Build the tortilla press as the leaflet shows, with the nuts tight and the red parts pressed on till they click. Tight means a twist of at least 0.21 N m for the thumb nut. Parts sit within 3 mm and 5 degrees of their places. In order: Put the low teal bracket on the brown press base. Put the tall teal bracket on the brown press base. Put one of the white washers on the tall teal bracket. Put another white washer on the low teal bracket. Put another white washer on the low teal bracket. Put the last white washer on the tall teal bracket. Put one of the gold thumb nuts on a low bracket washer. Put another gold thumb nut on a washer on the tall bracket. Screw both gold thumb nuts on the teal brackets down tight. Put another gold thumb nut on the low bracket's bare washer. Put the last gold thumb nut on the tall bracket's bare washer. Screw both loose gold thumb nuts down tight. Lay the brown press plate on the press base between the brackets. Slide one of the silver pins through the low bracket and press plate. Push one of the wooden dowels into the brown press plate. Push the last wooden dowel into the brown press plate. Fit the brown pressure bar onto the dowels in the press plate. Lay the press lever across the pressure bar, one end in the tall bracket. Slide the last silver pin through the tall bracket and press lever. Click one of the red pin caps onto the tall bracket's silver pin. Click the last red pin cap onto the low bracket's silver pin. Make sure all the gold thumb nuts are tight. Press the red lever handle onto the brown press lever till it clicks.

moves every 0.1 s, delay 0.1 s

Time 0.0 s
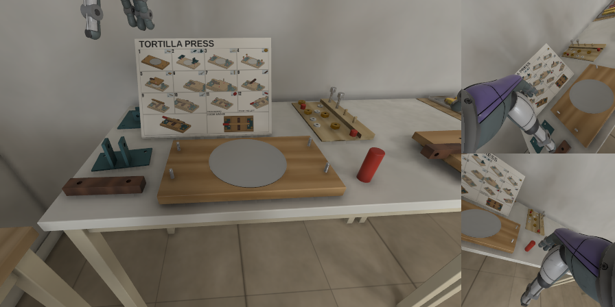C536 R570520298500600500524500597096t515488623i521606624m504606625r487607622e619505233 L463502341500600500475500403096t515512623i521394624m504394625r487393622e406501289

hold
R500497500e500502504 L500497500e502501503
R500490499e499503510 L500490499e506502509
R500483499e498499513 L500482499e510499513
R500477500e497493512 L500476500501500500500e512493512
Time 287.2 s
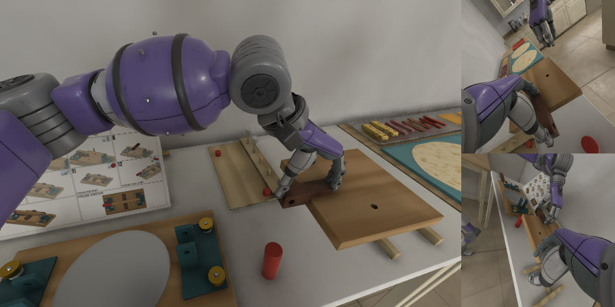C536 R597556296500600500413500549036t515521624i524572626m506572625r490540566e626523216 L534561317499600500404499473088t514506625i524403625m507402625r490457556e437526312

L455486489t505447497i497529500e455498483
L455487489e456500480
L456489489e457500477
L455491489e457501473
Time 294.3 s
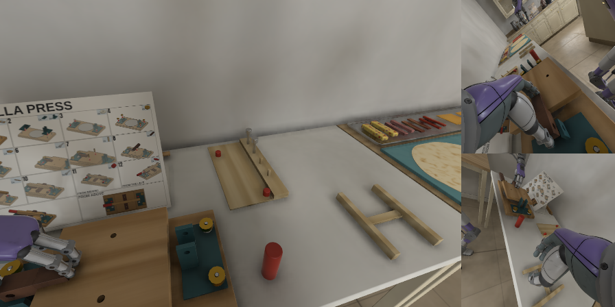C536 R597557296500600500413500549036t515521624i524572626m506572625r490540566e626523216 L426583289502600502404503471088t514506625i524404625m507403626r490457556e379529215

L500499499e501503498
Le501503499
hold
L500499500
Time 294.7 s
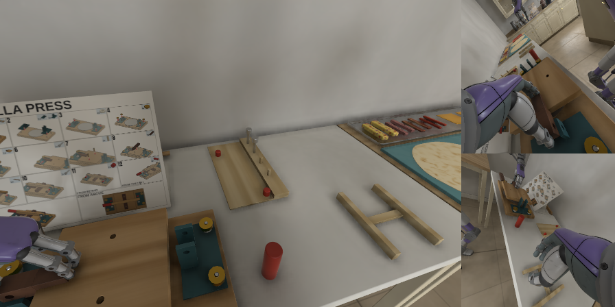C536 R597556296500600500413500549036t515521624i524572626m506572625r490540566e626523216 L426583289502600502404503471088t514506625i524404625m507403626r490457556e380529215

L500504499
L500509499
L500511499
L500510500
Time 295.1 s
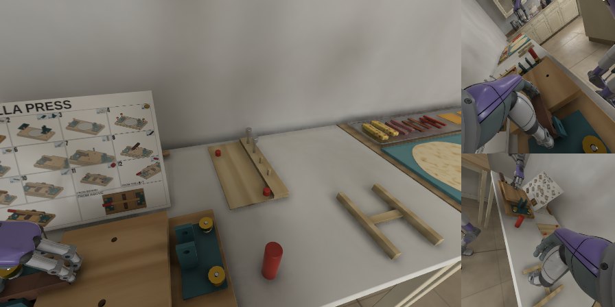C536 R597556296500600500413500549036t515521624i524572626m506572625r490540566e626523216 L425587289502600502404503471088t514506625i524404625m507403626r490457556e380529215

L500506500
L500502500
Lt504448498i497529500
hold
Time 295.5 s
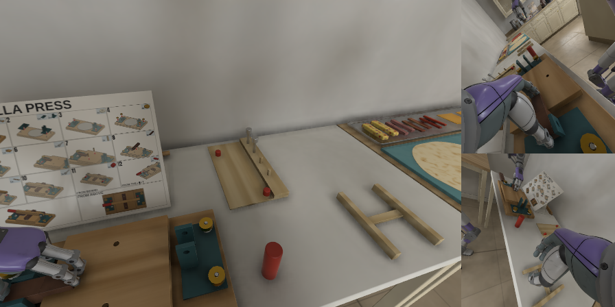C536 R597556296500600500413500549036t515521624i524572626m506572625r490540566e626523216 L425589289502600502404503471088t514506625i524404625m507403626r490457556e379529215

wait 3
L500499500
hold
hold
L500501500500500500500t501473503i499514501m500513499
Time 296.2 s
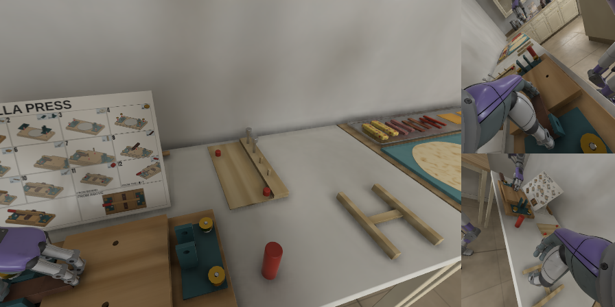C536 R597556296500600500413500549036t515521624i524572626m506572625r490540566e626523216 L425589289502600502404503471088t514507624i523404626m506404627r490457556e379529215

Lt501500500i500500501m500501500
Lt500501500i500499500m500499500
Lt500501500i500499500m500498500
Lt500501500i500499500m500498500
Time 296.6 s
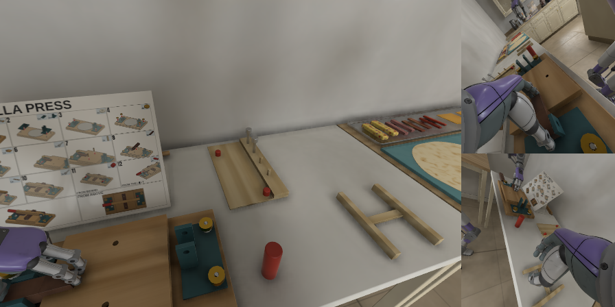C536 R597556296500600500413500549036t515521624i524572626m506572625r490540566e626523216 L425589289502600502404502471093t514510624i523402626m506402626r490457556e379529215

Lt500501500i500498500m500498500
Lt500502500i500493499m500494500r500501504
Lt501502500r500501505
Lt501501500m500495499r500501505
Lr500501505
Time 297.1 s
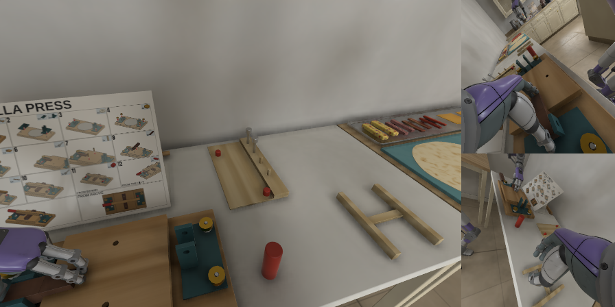C536 R597556296500600500413500549036t515521624i524572626m506572625r490540566e626523216 L425589289502600502404503471096t515512623i523395624m506396626r490458560e379529215

Lr500501505
Lr500501504
L500496500m500499500
L500491499
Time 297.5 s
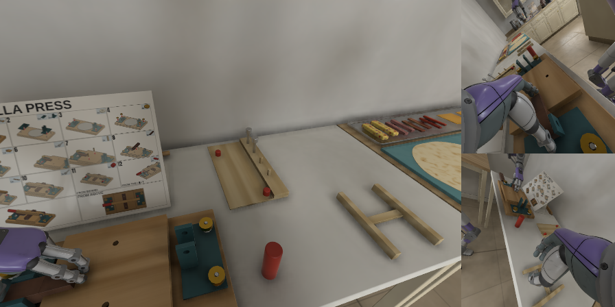C536 R597556296500600500413500549036t515521624i524572626m506572625r490540566e626523216 L425589289502600502404503471096t515513623i523394624m506394626r490459565e379529215

L500487499r500500501
L500486500
L500489500
L500495500
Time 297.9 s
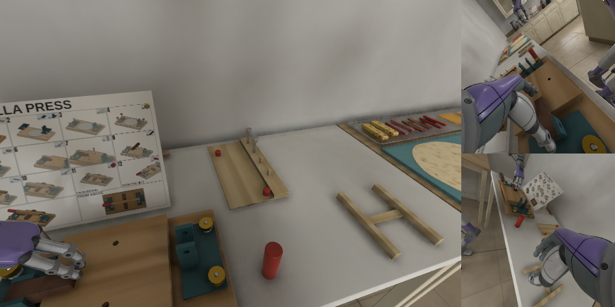C536 R597556296500600500413500549036t515521624i524572626m506572625r490540566e626523216 L425584289502600502404503471096t515513623i523394624m506394626r490460566e380529214

hold
hold
Lm500501500
Li498500500m499518499
Li495500500m498545486
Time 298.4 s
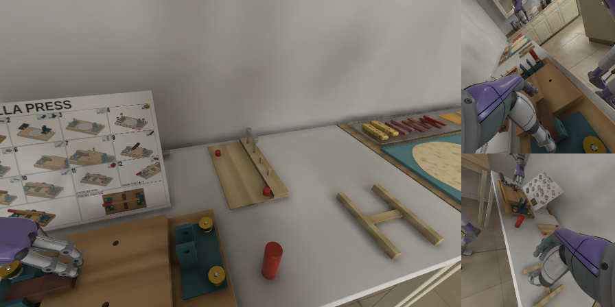C536 R597556296500600500413500549036t515521624i524572626m506572625r490540566e626523216 L425583289502600502404503471096t515513623i523394624m506395626r490460566e380529214

Li493500499m499557462
Li494500499m501540455
Lm501518468
hold
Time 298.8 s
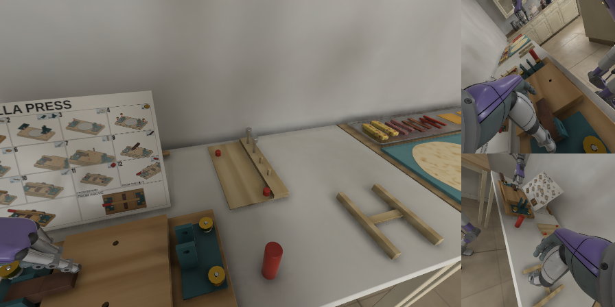C536 R597556296500600500413500549036t515521624i524572626m506572625r490540566e626523216 L425583289502600502404503471073t515512623i516395624m505454585r490460566e380529214

Lm501502493
hold
hold
Lm500500499
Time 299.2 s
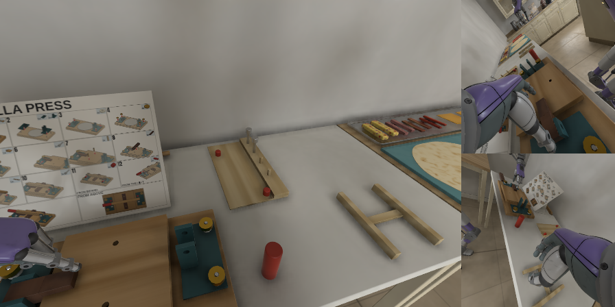C536 R597556296500600500413500549036t515521624i524572626m506572625r490540566e626523216 L425583289502600502404503471072t515513623i515395623m507457575r490460566e380529214

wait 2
L509495511502499501500t500498501i500507502e497502510
L518490523504498501500t500492501i500515502e495503524
L525481532505498502500t500488501i500518501e493500534
L529473537506497502500t500488500i500513500e494497541
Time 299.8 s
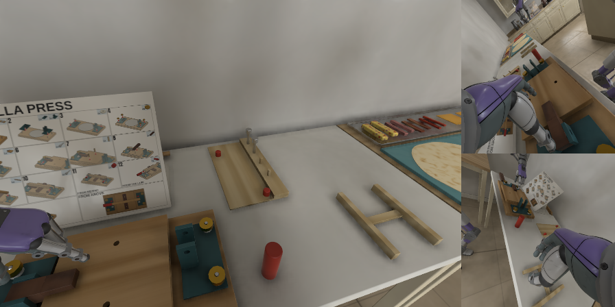C536 R597556296500600500413500549036t515521624i524572626m506572625r490540566e626523216 L429581294501600505405503470066t515510624i515402625m506457575r490460566e378530219

L531467538507496502500t500487500i500511500e497497547
L532463538507495502500t500487500i500513500
L530462538508495502500t500486500i500513500
L532463539508496503500t500488500i500505500
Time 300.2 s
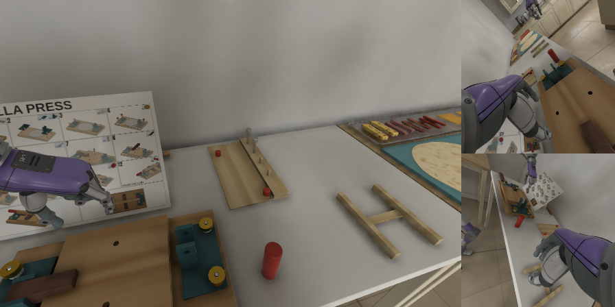C536 R597556296500600500413500549036t515521624i524572626m506572625r490540566e626523216 L442567311497599514406502465041t515493624i515419625m506457575r490460566e377529239

L532465540508495503500t500494500
L533467541508495503500t500491499i501511498m500500499r500500499
L534471542509495504500t500501500i500502500m500500499r500501500
L536474544509495504500t500497500
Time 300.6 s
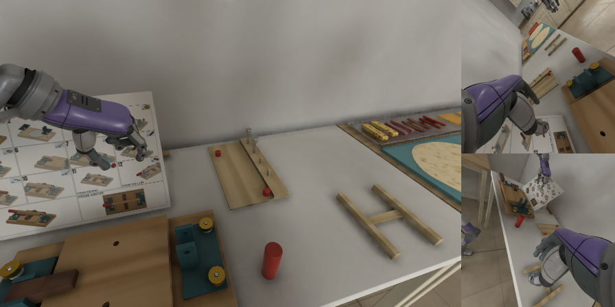C536 R597556296500600500413500549036t515521624i524572626m506572625r490540566e626523216 L455552329491597524409502459025t515482624i516427625m506457574r490459566e382526264

L536480545509494505500t501487498i501510498m500500499r500500499e533489552
L537485546510494505500t500499500i500499500m500500501r500499500e537488547
L537492547510494505500t500495499i500505499m499500500e540490542
L539499549510494506500t499505501i499492501m500500501r500500501e543493539
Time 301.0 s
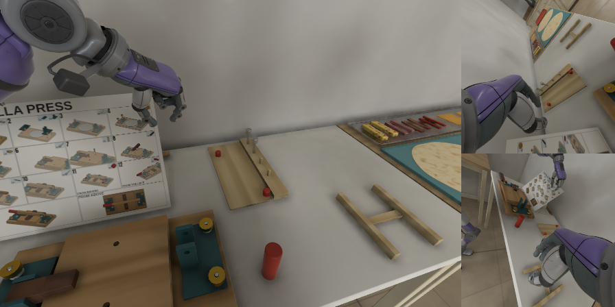C536 R597557296500600500413500549036t515521624i524572626m506572625r490540566e626523216 L471542349482592536413502451012t516473623i516435624m506457573r490460565e396522288

L538507548510494506500
L537514547509495506500i499495501
L536521547509495506500
L535527546509495506500
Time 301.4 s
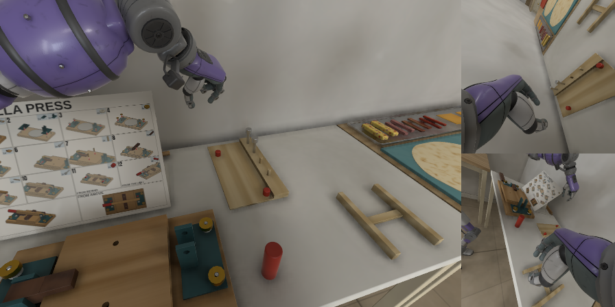C536 R597556296500600500413500549036t515521624i524572626m506572625r490540566e626523216 L488543370471585545417501444021t515478624i515428625m506457574r490460566e417520304

L533532543508495506500e547511518
L532536542508495506500e549512514
L531539541508496506500e552516511
L529539539507497505500e554519507
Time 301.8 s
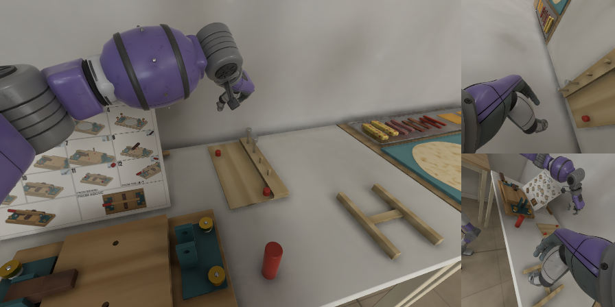C536 R597556296500600500413500549036t515521624i524572626m506572625r490540566e626523216 L503555390460576551422501437021t515478624i515427625m506457574r490460566e439524313

L527540537505497505500e557520501
L525536534505497504500
L519529528504498504500
L513520521503499503500
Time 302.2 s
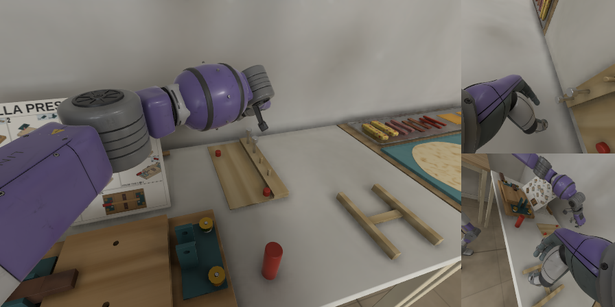C536 R597556296500600500413500549036t515521624i524572626m506572625r490540566e626523216 L515571406453569554425501433021t515478624i515427625m506457574r490460566e465532314

L506512512
hold
hold
L498501502501500500500
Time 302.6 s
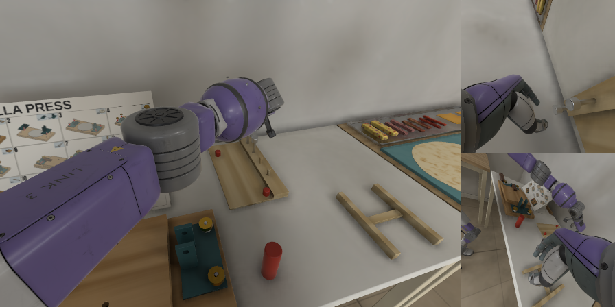C536 R597556296500600500413500549036t515521624i524572626m506572625r490540566e626523216 L519576411450567555426501433021t515478624i515427625m506457574r490460566e480535310

hold
L500500500
hold
hold
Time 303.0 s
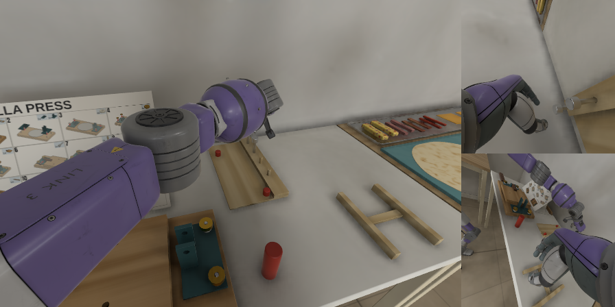C536 R597556296500600500413500549036t515521624i524572626m506572625r490540566e626523216 L519576412450566556426501433021t515478624i515427625m506457574r490460566e480536310

hold
hold
L500508501
L499515501499500501500
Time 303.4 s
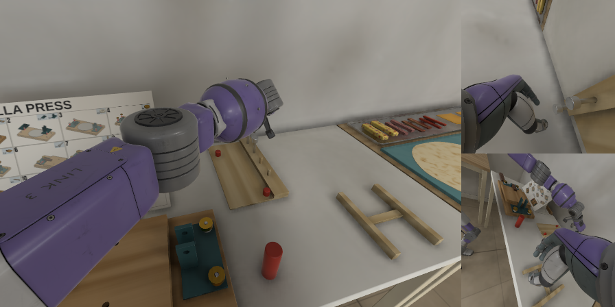C536 R597556296500600500413500549036t515521624i524572626m506572625r490540566e626523216 L519577412450566556426501433021t515478624i515427625m506457574r490460566e480536310

L500517501
L500516501e525506488
L500511500e520504490
L499505499500500500500e510504496
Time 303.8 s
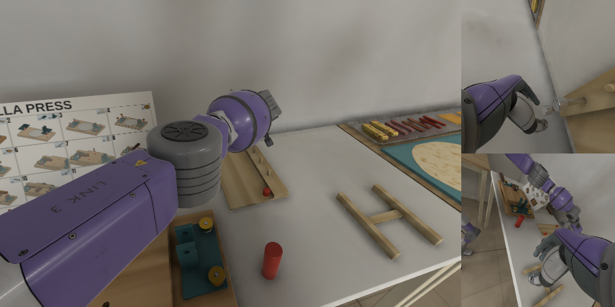C536 R597556296500600500413500549036t515521624i524572626m506572625r490540566e626523216 L519584412450566555426500433021t515478624i515427625m506457574r490460566e488539306

L499504499e503503499
Le501501501
hold
hold
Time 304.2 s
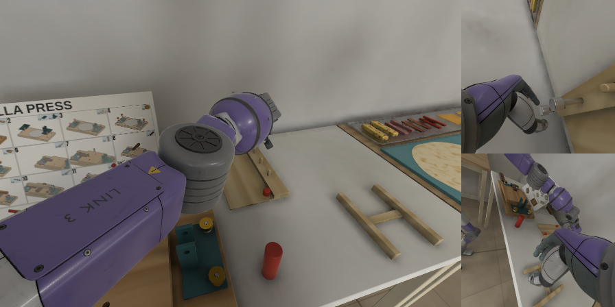C536 R597556296500600500413500549036t515521624i524572626m506572625r490540566e626523216 L518585412450567555426500433021t515478624i515427625m506457574r490460566e490540305

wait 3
L499500500e504499500
Le504499500
hold
hold
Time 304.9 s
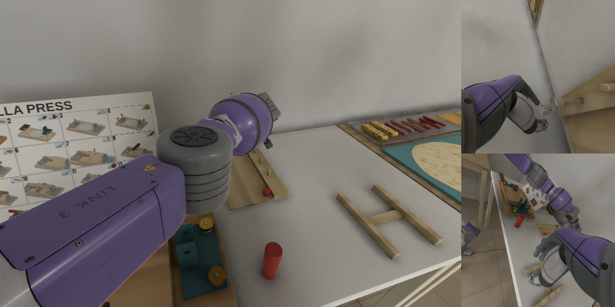C536 R597556296500600500413500549036t515521624i524572626m506572625r490540566e626523216 L518585412450567555426500433021t515478624i515427625m506457574r490460566e491540305

hold
L501493501e487498507
L500488500e475495514
L499485500e478493511
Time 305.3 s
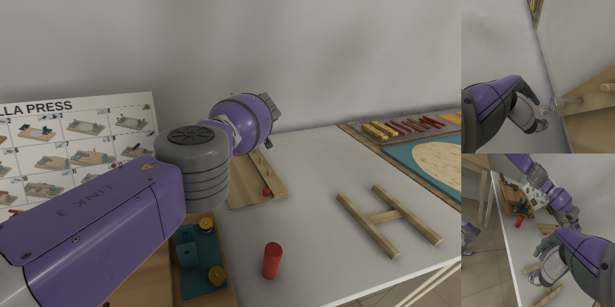C536 R597556296500600500413500549036t515521624i524572626m506572625r490540566e626523216 L518584412450567555426500433021t515478624i515427625m506457574r490460566e489539306

L499487499e487493507
L500492499e495496504
L501497500e500498500
Le502500500
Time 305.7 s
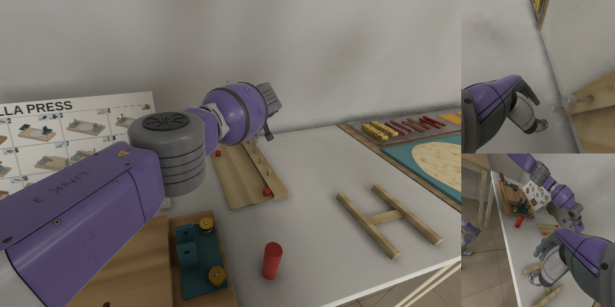C536 R597557296500600500413500549036t515521624i524572626m506572625r490540566e626523216 L518579412450567555426500433021t515478624i515427625m506457574r490460566e483537309

hold
hold
L499497500500510500500
L499494500499521500500
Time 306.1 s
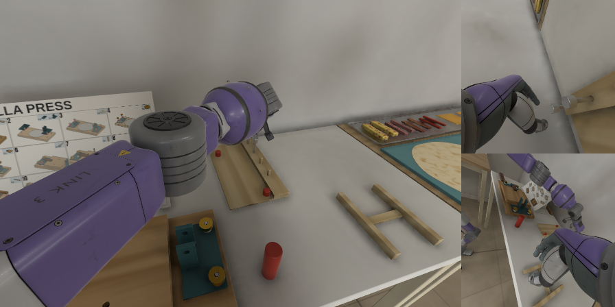C536 R597556296500600500413500549036t515521624i524572626m506572625r490540566e626523216 L518579412450567555426500433021t515478624i515427625m506457574r490460566e483536309

L496493500499521500500
L499496499500512500500
hold
L501500500
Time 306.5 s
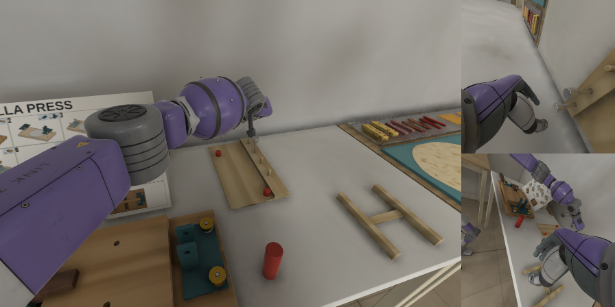C536 R597556296500600500413500549036t515521624i524572626m506572625r490540566e626523216 L519576412465567566411499454021t515478624i515427625m506457574r490460566e467536313

L499500501500500499500
L499500500
hold
hold
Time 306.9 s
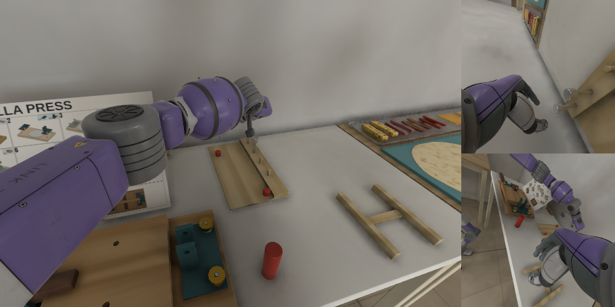C536 R597556296500600500413500549036t515521624i524572626m506572625r490540566e626523216 L518576412466567566411500454021t515478624i515427625m506457574r490460566e467536313

hold
L500508500
L500515500
L500517500
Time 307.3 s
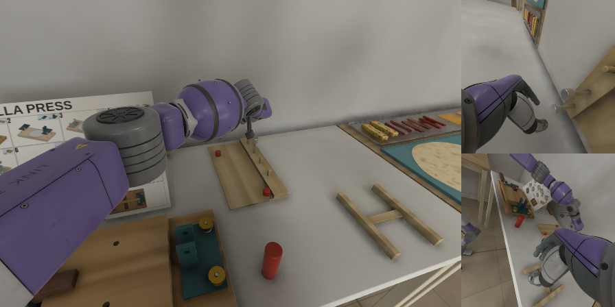C536 R597556296500600500413500549036t515521624i524572626m506572625r490540566e626523216 L518579412466567566411500454021t515478624i515427625m506457574r490460566e467537313

L500515500
L500514500
L500513500
L500509500
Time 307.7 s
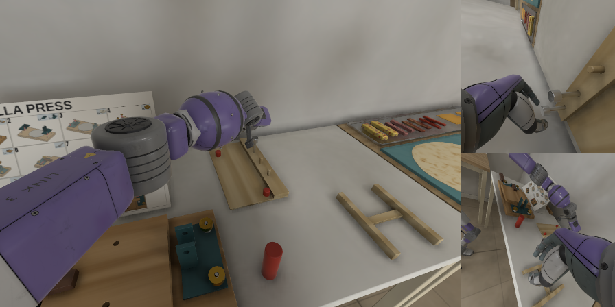C536 R597556296500600500413500549036t515521624i524572626m506572625r490540566e626523216 L518585412465567566411500454021t515478624i515427625m506457574r490460566e468540312

L500506500
L500504500
hold
hold
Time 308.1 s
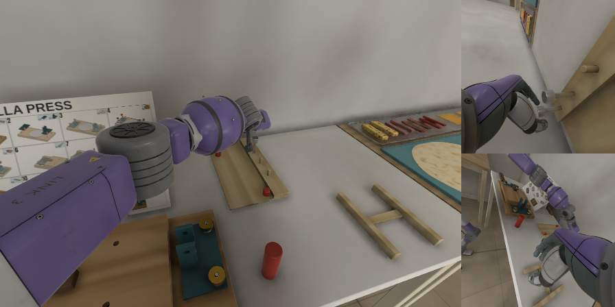C536 R597556296500600500413500549036t515521624i524572626m506572625r490540566e626523216 L518588412466567566411500454021t515478624i515427625m506457574r490460566e469542312

hold
Lt500496500i500505500
hold
Lt500496500i500505500
Lt500496500i500505500
Li500505500
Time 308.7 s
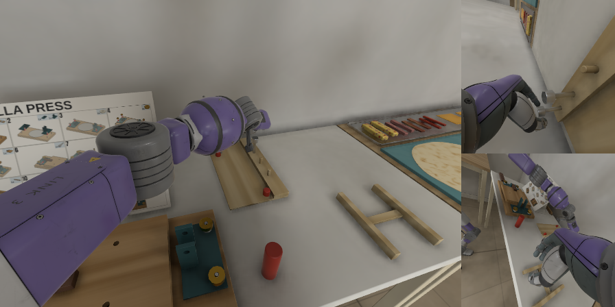C536 R597556296500600500413500549036t515521624i524572626m506572625r490540566e626523216 L518588412466567566411500454015t515475624i515432625m506457574r490460566e469542312

Lt500497500i500505500
Lt500497500i501506500
Lt500496500i501506500
Lt500498500i500504499
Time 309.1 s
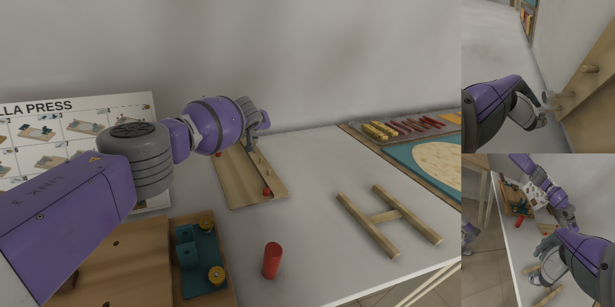C536 R597556296500600500413500549036t515521624i524572626m506572625r490540566e626523216 L518588412466567566411500454010t515472624i515437626m506457574r490460566e469542312

Lt501491497i501509496m500500498r500500498
Lt501484495i502515494m500500497r500500497
Lt502483494i503516494m500500497
Lm500500497r500500497
